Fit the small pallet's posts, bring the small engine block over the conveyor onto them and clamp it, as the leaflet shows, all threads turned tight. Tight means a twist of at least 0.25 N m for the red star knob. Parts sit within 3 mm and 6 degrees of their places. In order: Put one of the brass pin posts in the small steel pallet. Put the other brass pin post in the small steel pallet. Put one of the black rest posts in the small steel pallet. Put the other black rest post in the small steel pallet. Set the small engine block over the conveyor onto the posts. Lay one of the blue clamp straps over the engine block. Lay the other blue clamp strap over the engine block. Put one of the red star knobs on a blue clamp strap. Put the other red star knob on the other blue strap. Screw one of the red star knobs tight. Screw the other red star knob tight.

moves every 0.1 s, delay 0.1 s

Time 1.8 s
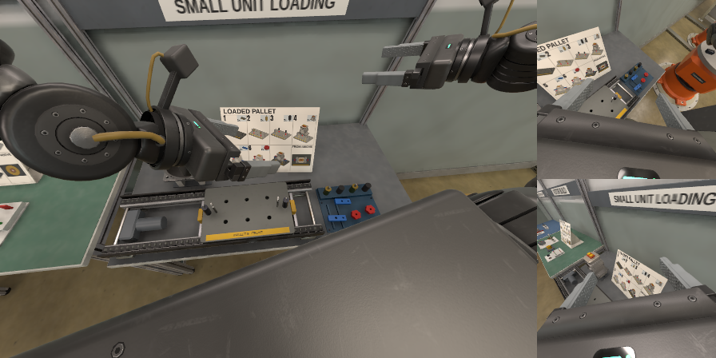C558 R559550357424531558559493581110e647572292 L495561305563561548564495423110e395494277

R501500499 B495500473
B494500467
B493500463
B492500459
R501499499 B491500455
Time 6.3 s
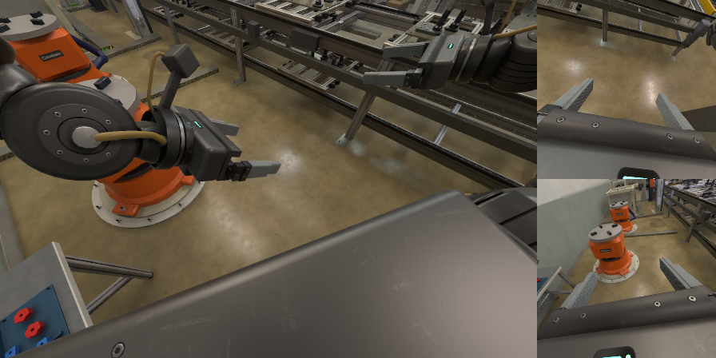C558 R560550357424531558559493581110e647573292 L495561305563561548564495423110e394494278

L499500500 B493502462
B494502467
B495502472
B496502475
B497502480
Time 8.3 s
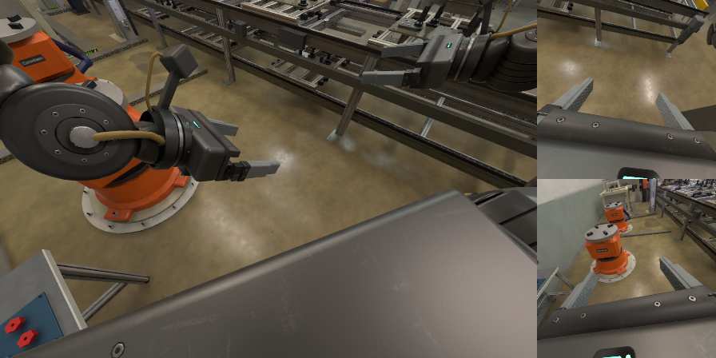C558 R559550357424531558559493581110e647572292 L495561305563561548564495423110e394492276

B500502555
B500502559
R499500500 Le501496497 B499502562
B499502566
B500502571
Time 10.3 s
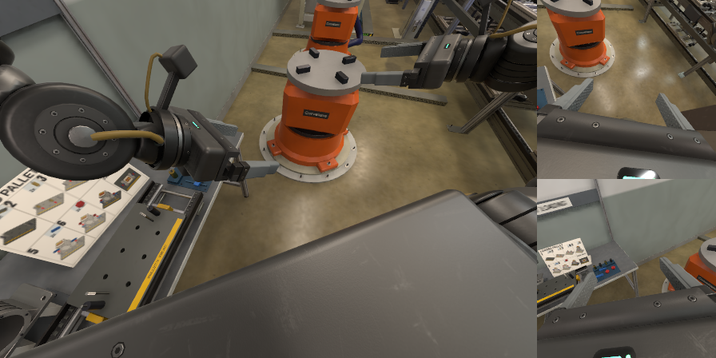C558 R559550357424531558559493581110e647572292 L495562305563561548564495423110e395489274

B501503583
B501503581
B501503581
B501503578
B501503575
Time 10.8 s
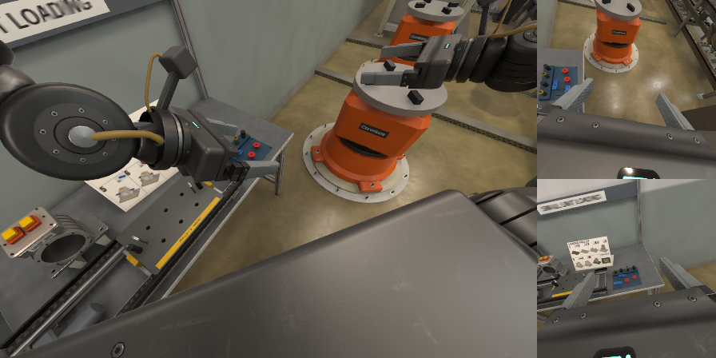C558 R559550357424531558559493581110e647572292 L495562305563561548564495423110e395489274

B501503572
B500503570
B500503565
B499504564
B499504561
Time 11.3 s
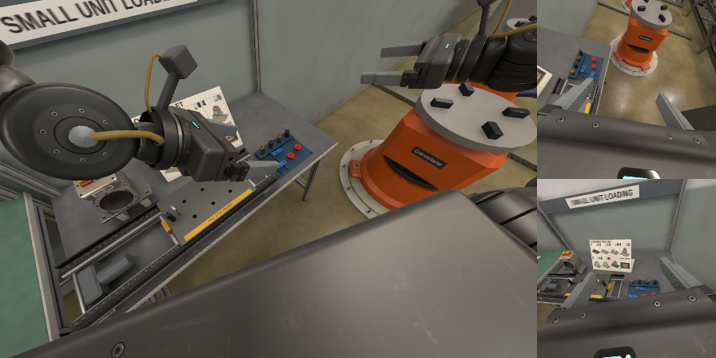C558 R559550357424531558559493581110e647572292 L495562305563561548564495423110e396489274

Le500503502 B499504557
B499504553
B498504549
R501499499 Le500503502 B498504544
L501499499 B499504540
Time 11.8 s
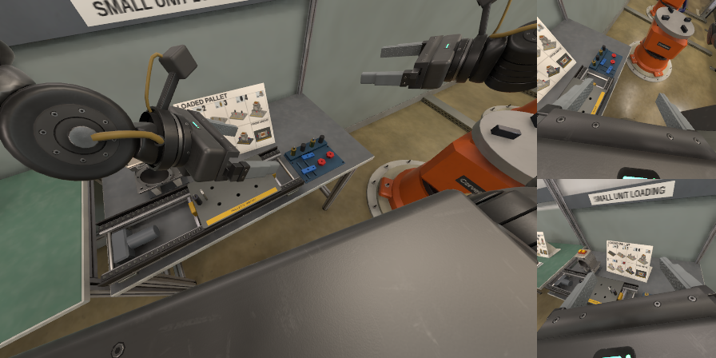C558 R559550357424531558559493581110e647572292 L495562305563561548564495423110e396490274

B499504536
R500500500 Le500503502 B499504530
B499504526
B499504521
Le500503502 B499504516
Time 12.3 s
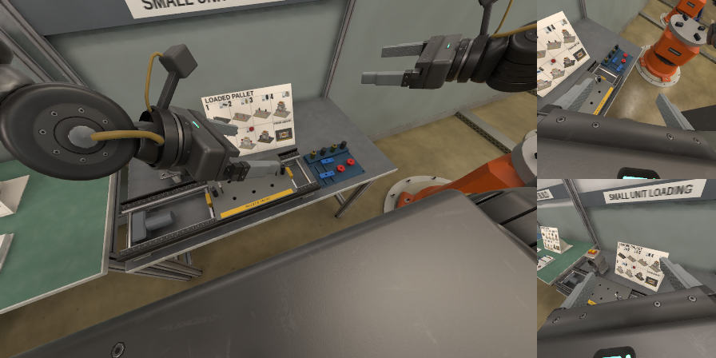C558 R559550357424531558559493581110e647572292 L495561305563561548564495423110e395491275

R501500499 L501500499e498510508 B500504511
hold
hold
hold
hold
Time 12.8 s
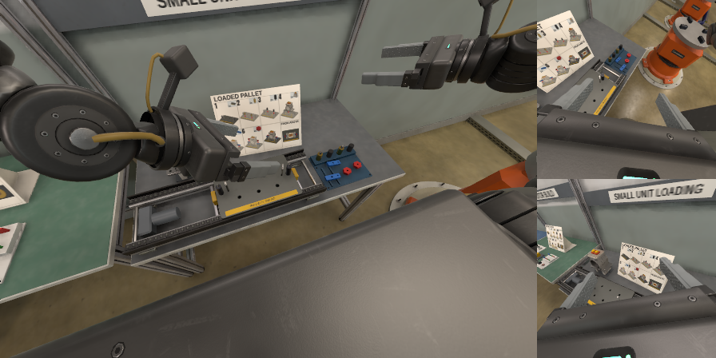C558 R559550357424531558559493581110e647572292 L495562305563561548564495423110e394494277

hold
hold
hold
L500500501
hold
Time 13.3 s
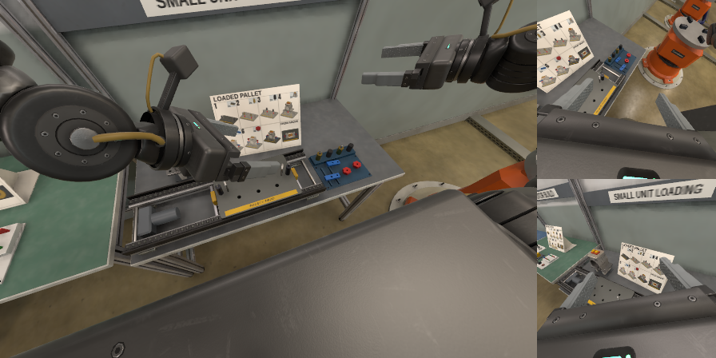C558 R559550357424531558559493581110e647572292 L495562305563561548564495423110e394494277

hold
hold
B500500500
R499500501
R499501504500501501500
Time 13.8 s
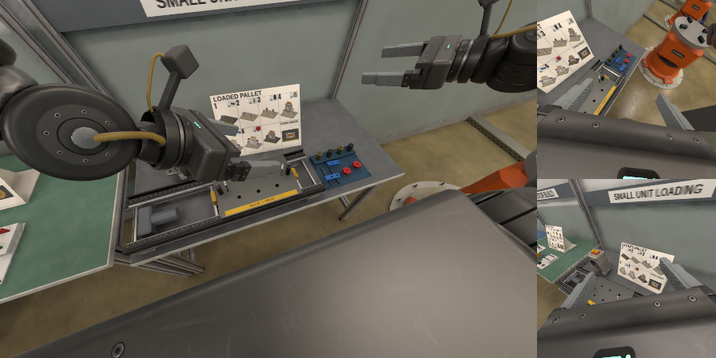C558 R559550357424531558559493581110e647572292 L495562305563561548564495423110e394494278

R500503510500502503500
R500505516501504504500
R500508523501506506500
R500513530500508507500e494517503
R501519536499511508500e492522504
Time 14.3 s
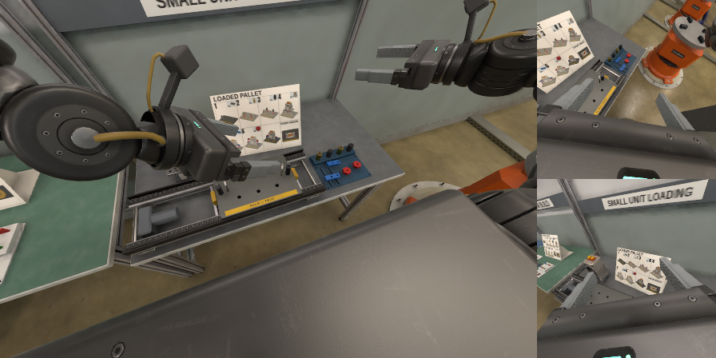C558 R559553365426526563564497577110e646575292 L495562305563561548564495423110e394494278

R503526540499513508500e490524504
R505535542498515508500e489526502
R506544543496518507500e487528503
R507554541494520505500e485528504
R507564537492520503500e484528504
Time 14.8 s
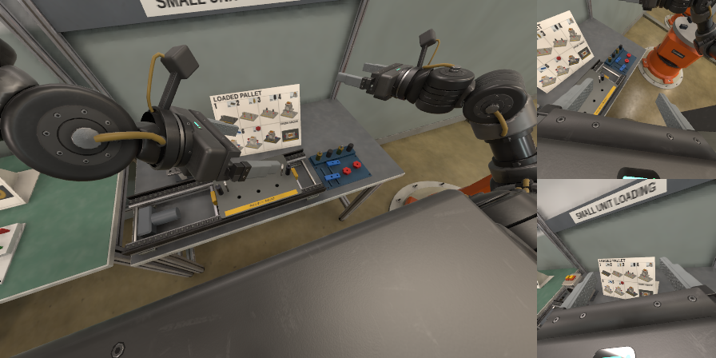C558 R561570386441520579581509558110e641586294 L495562305563561548564495423110e394494278

R506573531490520501500e484528503
R506580523488521498500e482527503
R505581514487520496500e482525503
R503583504486518494500e482524503
R501580496486516493500e482522503
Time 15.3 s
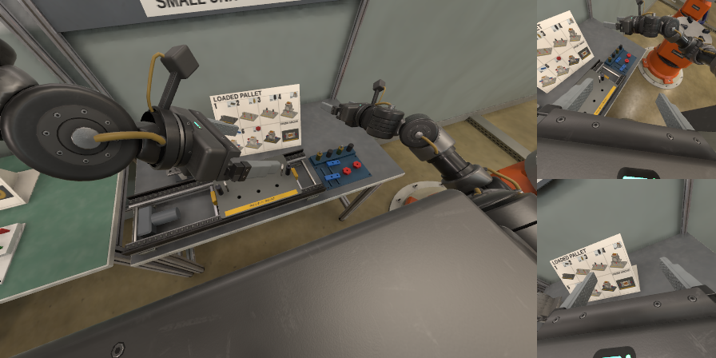C558 R564608398471537588596515525110e633599296 L495562305563561548564495423110e394494277

R501574490486514492500e483519503
R500563486487512491500e485516503
R500555484488509491500e486513503
R499543485491507493500e489511502
R499531487493505495500e492508501
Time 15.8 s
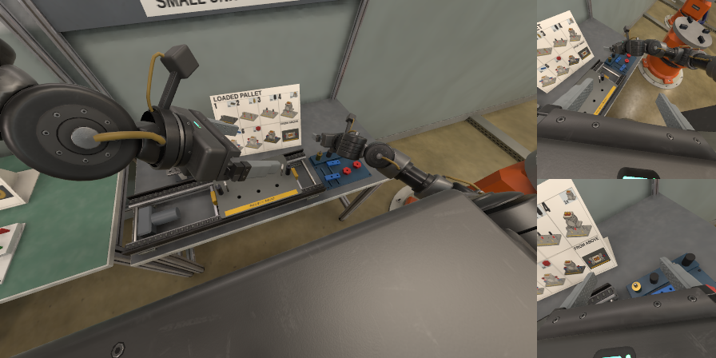C558 R564641393496559581600504502110e625609297 L495562305563561548564495423110e394494277

R500519491495503497500
R500508496
hold
hold
R500509501500500500484
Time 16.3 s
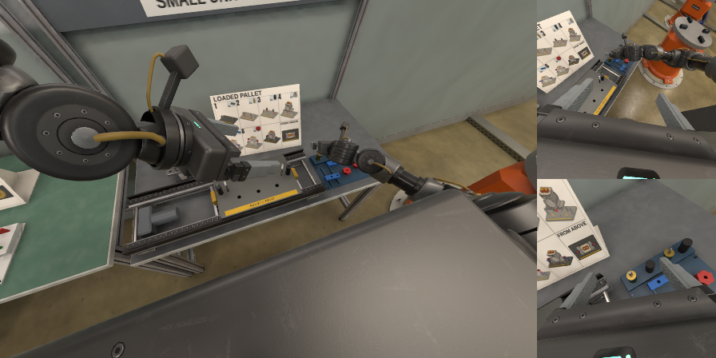C558 R564648390501563578600500498110e623611298 L495562305563561548564495423110e394494278

R500519502500500500460
R501533503500500499460
R501542505500500500460
R501546508500500500460
R500542511501500500472
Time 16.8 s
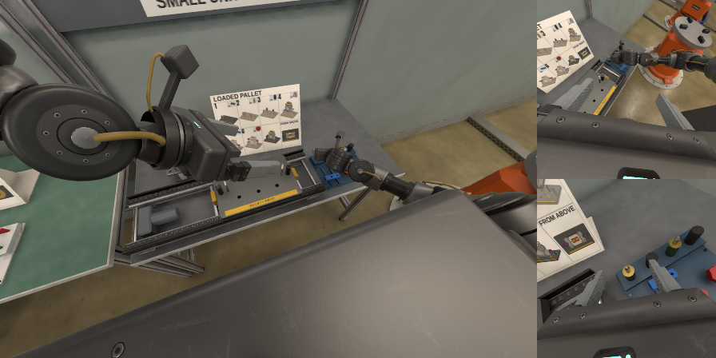C558 R564662392502563577600500498068e621613298 L495562305563561548564495423110e394494278

R500533511
R500523508
R500511505
hold
hold
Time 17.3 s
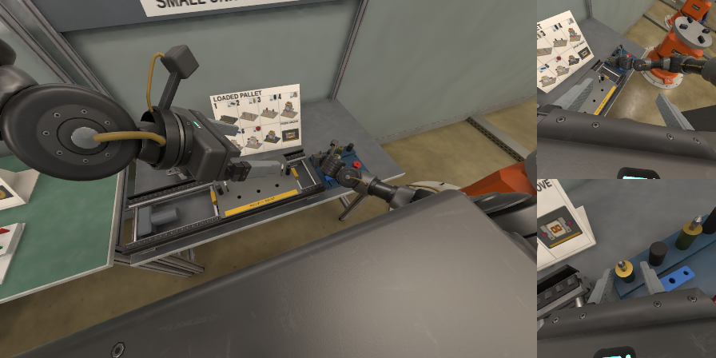C558 R564675396502563578600500498047e614618299 L495562305563561548564495423110e394494277

R500500499500500500460
R500500499500500500460
R500500500500500500460
hold
R500500500500500500467
hold
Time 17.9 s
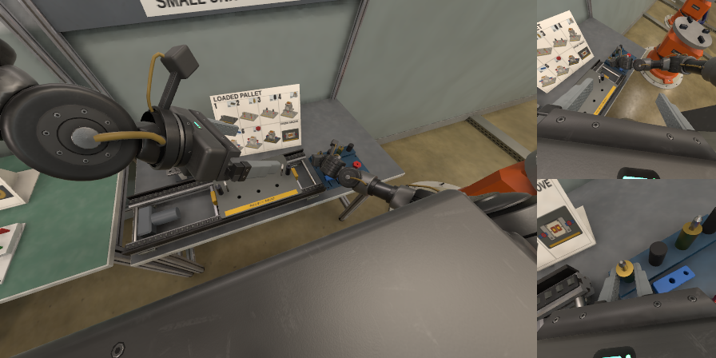C558 R564675396502563578600500498025e614618299 L495562305563561548564495423110e394494277

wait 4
R500490500 L497501508500498497500
R499479499500501500500 L494502518500496494495
R495466497501500500500 L487505531500494490500
R490457494502499499500e510491501 L481508540500493487491
R483450491503498499500e508492502 L476512544499492485500
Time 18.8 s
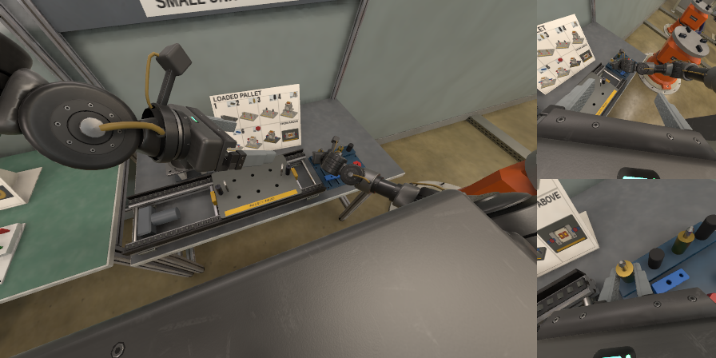C558 R563668395502563578600500498025e616616299 L493562312565557551567490426105e388502280

R478446488504497499500e506491504 L472516544498491484496
R472448485505495500500e504492506 L470520537497491483500
R467453481504493500500 L468524529497492482497
R460463477503491500500 L469524520498492481500
R454471473501489500500 L468523514498492481497e471564470
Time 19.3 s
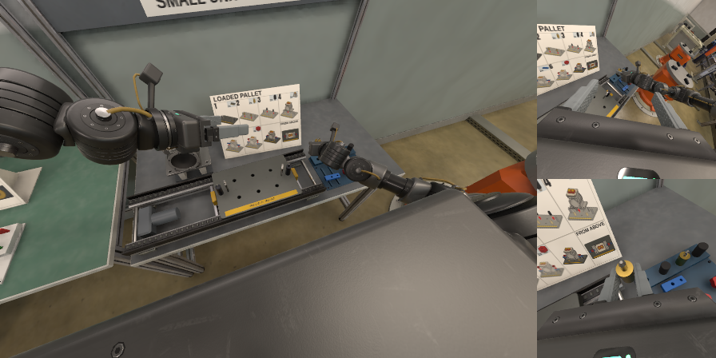C558 R552644388497558581600499504025e619612301 L479571332570540559571468437094e368537277

R449482469500487500500 L470521509498492482500e479554469
R448489468499486501500 L471520506499491482500e483551468
R447492469499485501500 L474519505499490482500
R446491471500485501500e476507515 L475518503499489483496
R445491470500484501500e474501524 L476517503499488483500
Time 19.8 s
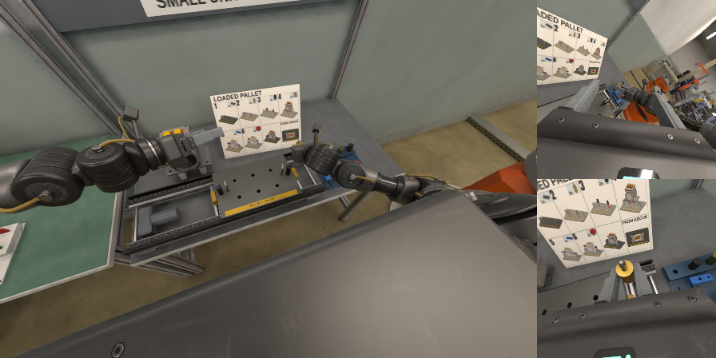C558 R528635374479558579597499526025e612614307 L464582337570520569565444449091e358565262

R446494468500484501500e473498526 L476517504499488484500
R450502465499484500500e473499522 L475519507499487485500
R454510461497485498500e473506513 L476519508498486485497
R455511460497485498500e473514501 L476520509498486486500
R453509459498484499500e472522491 L477520508498486486500
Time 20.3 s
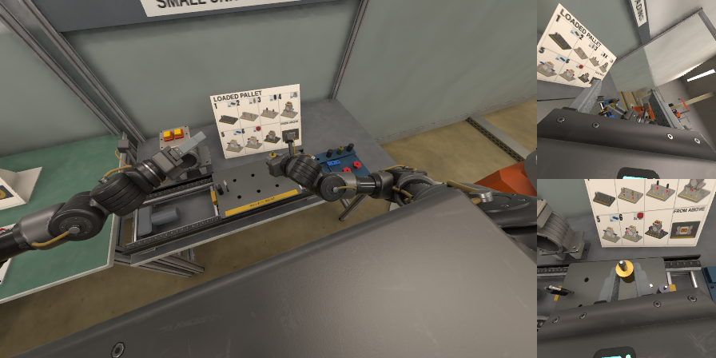C558 R502634357459559569586499551025e599615317 L452592340557504582557426464084e358584250

R452511461499485500500e472521491 L477521507498485487500
R454517462499486500500e472519492 L478522507498485486500
R459526467499488500500 L478523507498485486500
R467532473498490499500 L479523506498485487500
R477529481499493499500 L480523504498485487500
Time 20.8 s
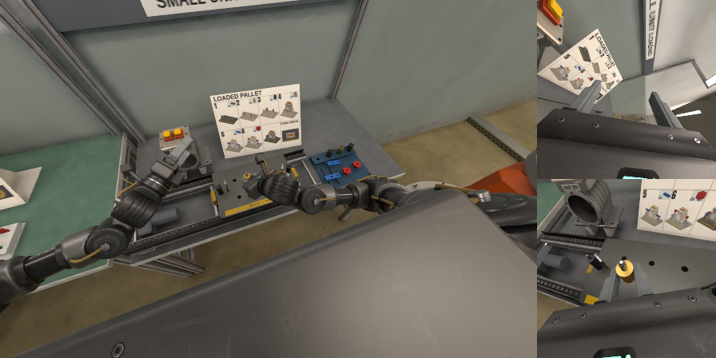C558 R479642338444562556571500571025e584624314 L440602344535496594544412480084e363599244

R485522487499496499500 L480524503498485486497
R492513493 L480525504498485486500
R496506497500499500500 L480524505498485487500
L480526505498485487500
R500501499 L480526507498484487500e525523501
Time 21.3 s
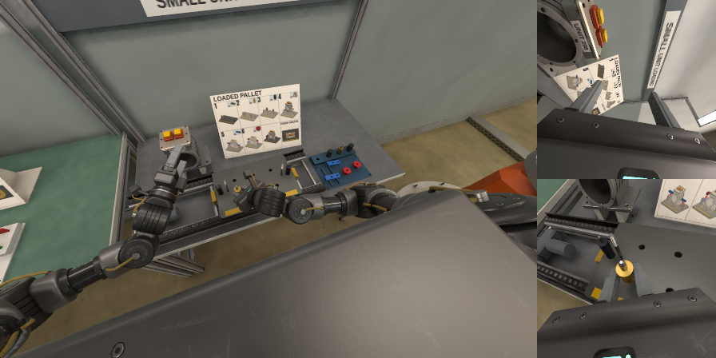C558 R471652333442563551566500575025e579628311 L429615346509495600526404493081e373613241

L479526511499484488500e527521506
L478524517499484489500e529519511
L479523524499484490500e531517516
L481520528500485492500e532514521
L486514526500488494500e527509520
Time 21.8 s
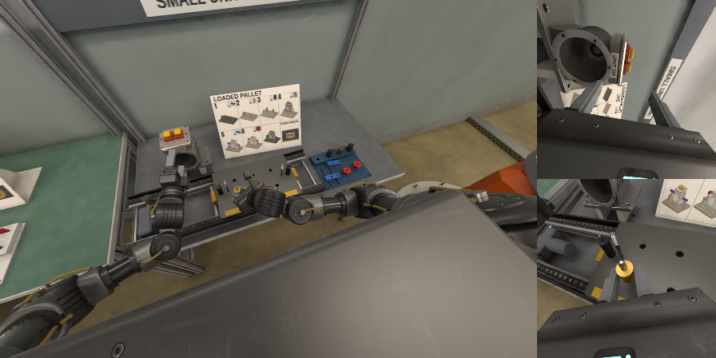C558 R471652332441563551565500576025e579628311 L418628353481498598506400499081e386624244

L491508520500491496500e520505517
L495503512500495498500
L497502506
L498501503500499500500
hold
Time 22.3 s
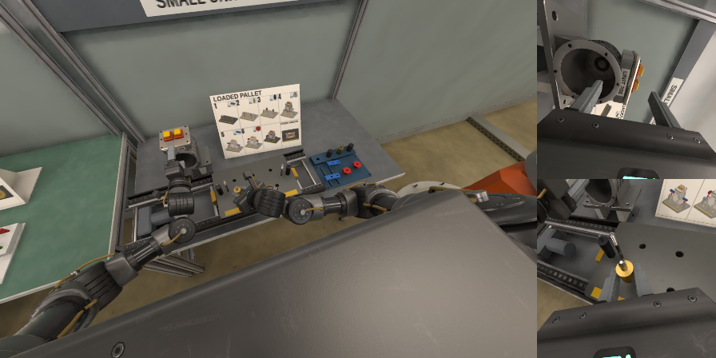C558 R471653332441563551565500576025e579628311 L413633362467499595500400499081e395626251

hold
hold
hold
R500502501
R500505502
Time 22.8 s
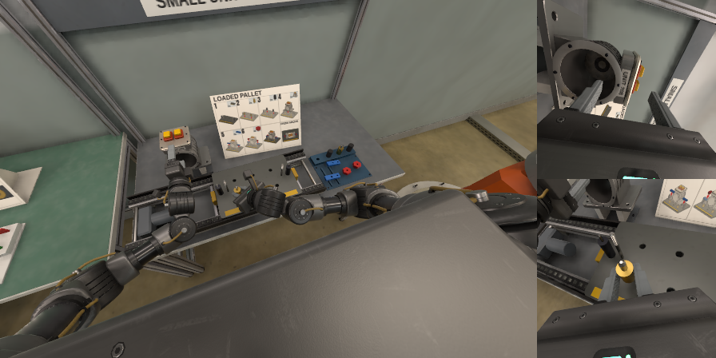C558 R471652332441563551565500576025e579628311 L413633362467499594500400499081e395626251

R500508501
R501508500
R501510499
R501511500
hold
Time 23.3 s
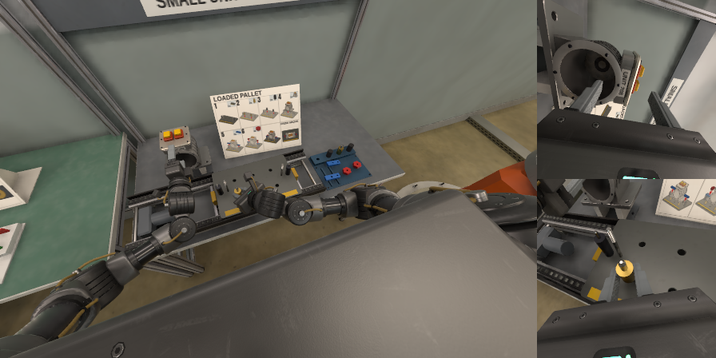C558 R471656333441562551565500576025e580628310 L413633362467499594500400499081e395626251

R502502499
hold
hold
R502500499500500499516
hold
hold
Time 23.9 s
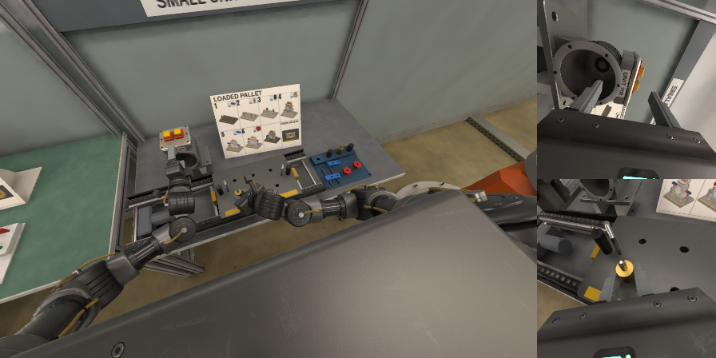C558 R471658333441563551565500576025e580629309 L413633362467500594500400500081e396626251

R501500500
R500499500
R499491500
R500480500
R502466502500500501500
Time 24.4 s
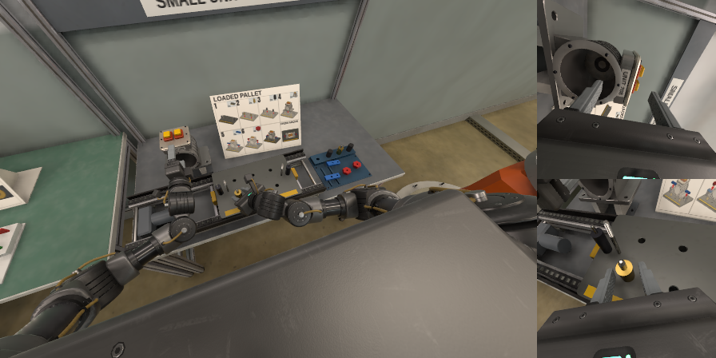C558 R471657333441563551565500576041e580628310 L413633362467499594500400500081e395626251

R507458505500501501500
R520460513501505501500e512492506
R533470521501509501503e523493501
R544484527500511500500e533492497
R550494532500513500503e537490495
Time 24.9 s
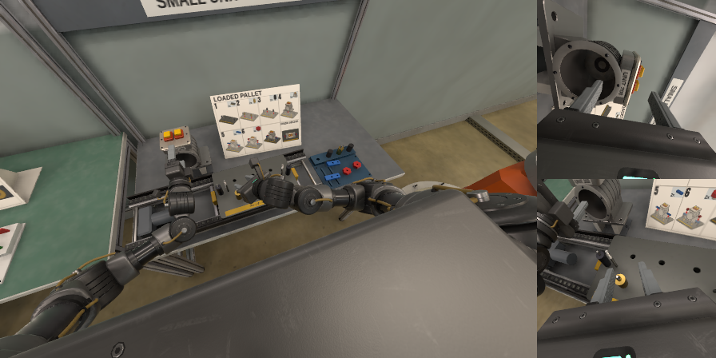C558 R478640337444562555570500572042e584625313 L413633362467499594500400499081e396626251

R552500533500513500500e539486495
R552500531501513500500e538481498
R552499531501513500500e538478499
R553500531501513500500e538476498
R553499532501513500500e536475497
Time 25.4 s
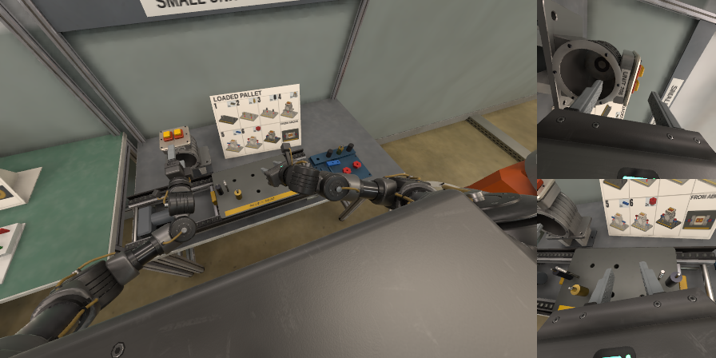C558 R504638353457561566584500554045e604617311 L413633362467499594500400499081e395626251

R553500529501513500503e534474497
R553500529502513500500e533472497
R553501529502512500500e531472495
R553500530502512500500e529472494
R553499529502511500500 L500500500
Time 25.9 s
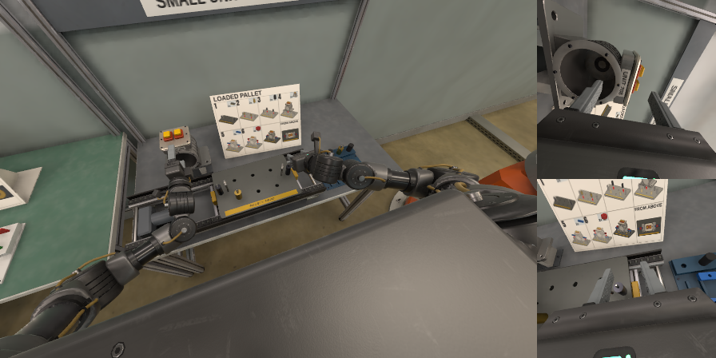C558 R530638368472559576594499535048e621603309 L413633362467499594500400499081e395626251

R553500529502511500500
R553501529502511500500
R552504529501511500500
R552507528500511500500
R550515526499510500500
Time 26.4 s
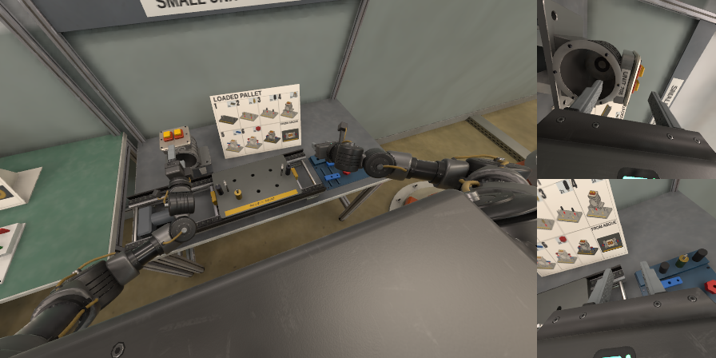C558 R557639383487557581599499516048e633590306 L413633362467499594500400499081e395626251

R549522525498510500500
R545529523497509500500
R541534521497509500500
R536538517497508500500
R531537514497507500500
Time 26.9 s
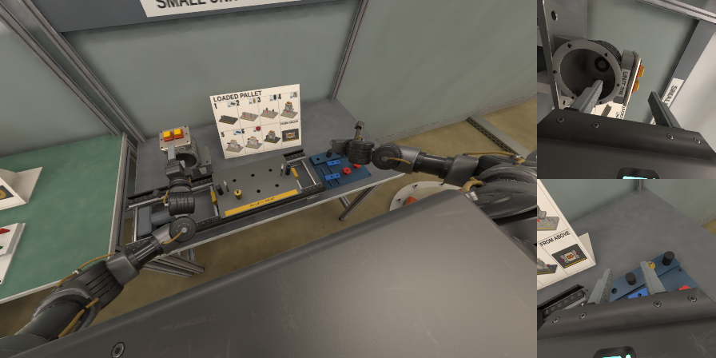C558 R581651396501560580600500499048e635588305 L413633362467499594500400500081e395626251

R522530510497505500500
R515521507498504500500
R508512504
R504506502500501500500
R502502501
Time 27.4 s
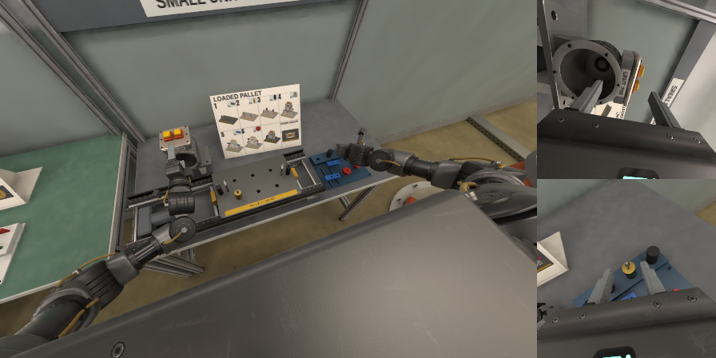C558 R592665401507563577600500491048e631594306 L413633362467500594500400500081e395626251

hold
R500500500
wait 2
R500505503
R500511506
R500517509
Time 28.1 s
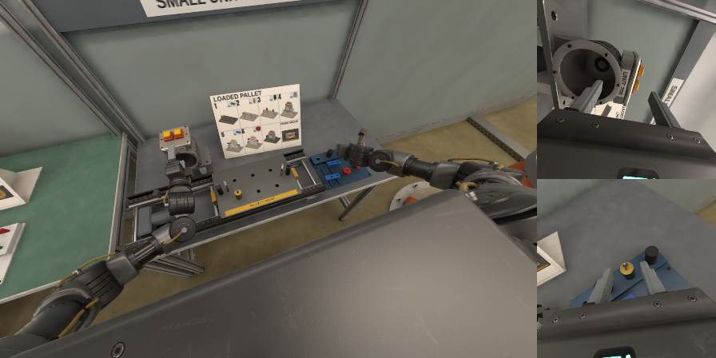C558 R592666402507563577600500491048e631594306 L413633362467499594500400499081e395626251

R500519511
R499517510
R500513507
R500507503
hold
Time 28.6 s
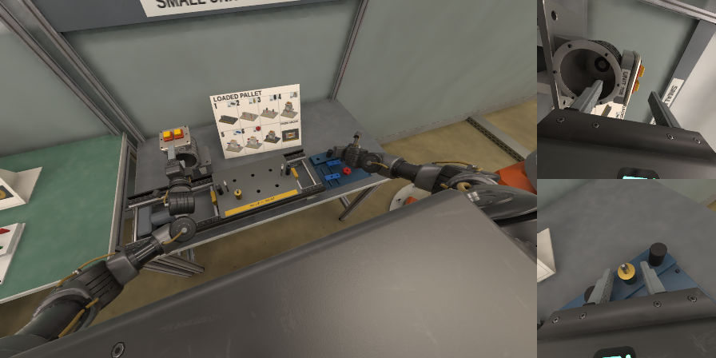C558 R592674407507563577600500491048e625600308 L413633362467500594500400500081e395626251

hold
R500499500500500500460
R500500500500500500460
R500500500500500500460
R500500500500500500463
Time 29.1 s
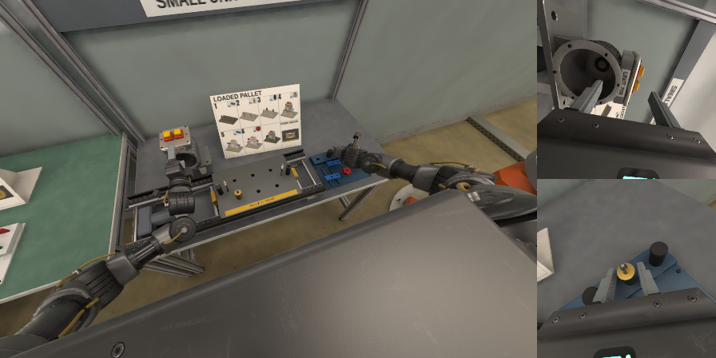C558 R592675407507563577600500491029e624601308 L413633362467499594500400499081e395626251

hold
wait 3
R500491500
R499481499
R496468498501499500500
R491459494501498500500
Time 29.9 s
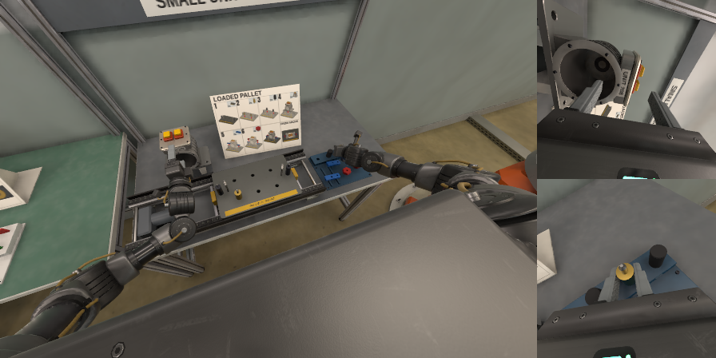C558 R592672407508563577600500490025e626599308 L413633362467500594500400500081e395626251

R486452491501497500500
R482449489501497499500
R478450486501497499500
R473453484501496500500
R467460479501496500500
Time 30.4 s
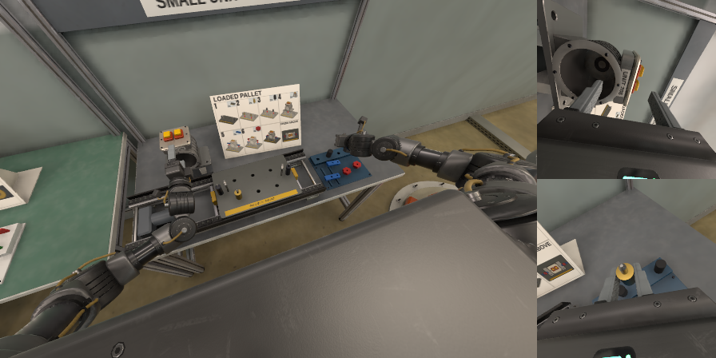C558 R585649402505562579600499495025e633588308 L413633362467499594500400499081e395626251

R462467475501495500500
R457478471500495501500
R455488469499494501500
R453495467498493500500
R452498467498492500500
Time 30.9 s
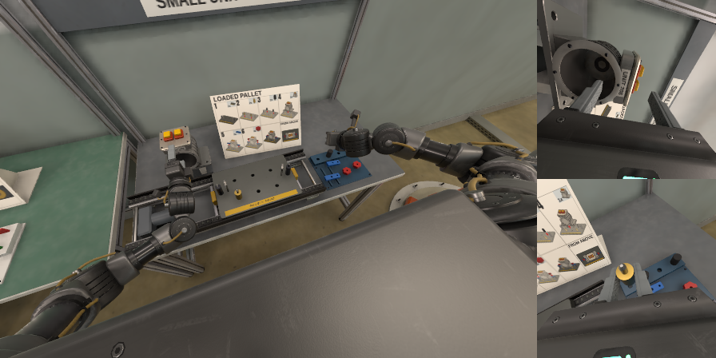C558 R566635389497561579600500503025e633586310 L413633362467499594500400499081e395626251

R451499467499491500500
R451501467500491500500e471521518
R451501466501489500500e469520518
R453501467501488500500e467515521
R463503472500490500500e472498529
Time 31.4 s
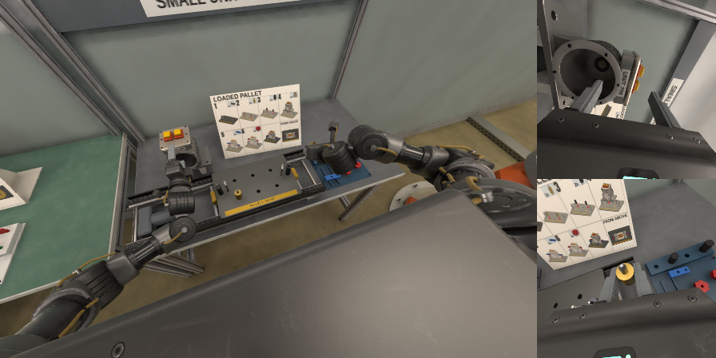C558 R542634372485562577598500519025e620596317 L413633362467499594500400500081e395626251

R473503477500492500500e484474533
R482505481499494500500e495468525
R485506482498494500500e498480514
R480508479498493501500e486501508
R468513475498492501500e465518513
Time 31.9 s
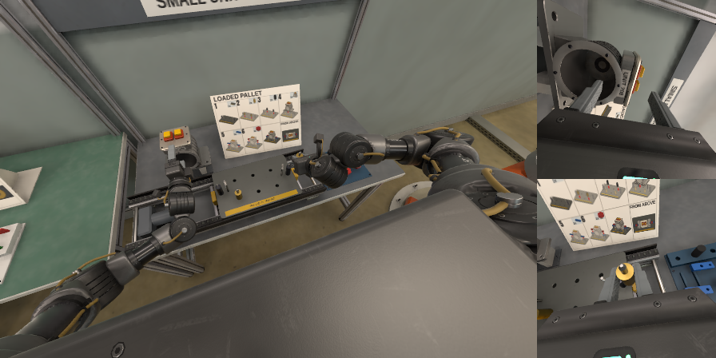C558 R529636361475562574595500532025e612589329 L413633362467500594500400500081e396626251

R463520476499492500500e446520520
R468523483500494499500e437506528
R475523489500496499500e436486535
R481521492500496499500e435470535
R487519493500496499500e436464530
